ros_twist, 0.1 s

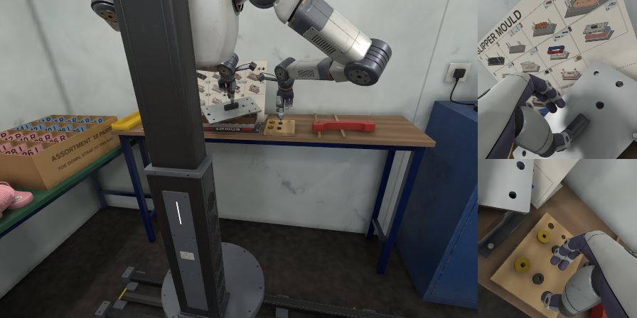R 404 -251 898, -14 -2 -99, 99 10 -14, 40, tips 15 19 124, 24 74 125, 6 74 125, -10 40 66, -22 39 60. L 426 -24 974, 23 5 -97, -92 -32 -23, 33, tips 15 -23 124, 23 -70 125, 6 -71 125, -10 -40 66, -22 -39 59. Base. Camera -680 -310 1234, 87 21 -45, 21 -98 -5

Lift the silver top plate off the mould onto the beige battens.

right_twist: {linear: {x: 0.000, y: 0.000, z: 0.000}, angular: {x: 0.00, y: 0.00, z: 0.00}}
right_gripper: {position: 0.040}
right_thumb: {thumb_x: 0.000, thumb_y: 0.000, thumb_z: 0.000}
right_index: {index_x: 0.000, index_y: 0.000, index_z: 0.000}
right_middle: {middle_x: 0.000, middle_y: 0.000, middle_z: 0.000}
right_ring: {ring_x: 0.000, ring_y: 0.000, ring_z: 0.000}
right_little: {little_x: 0.000, little_y: 0.000, little_z: 0.000}
left_twist: {linear: {x: -0.027, y: -0.009, z: -0.021}, angular: {x: 0.04, y: -0.36, z: 0.49}}
left_gripper: {position: 0.033}
left_thumb: {thumb_x: 0.000, thumb_y: 0.000, thumb_z: 0.000}
left_index: {index_x: 0.000, index_y: 0.000, index_z: 0.000}
left_middle: {middle_x: 0.000, middle_y: 0.000, middle_z: 0.000}
left_ring: {ring_x: 0.000, ring_y: 0.000, ring_z: 0.000}
left_little: {little_x: 0.000, little_y: 0.000, little_z: 0.000}
cmd_vel: {linear: {x: 0.000, y: 0.000}, angular: {z: 0.00}}
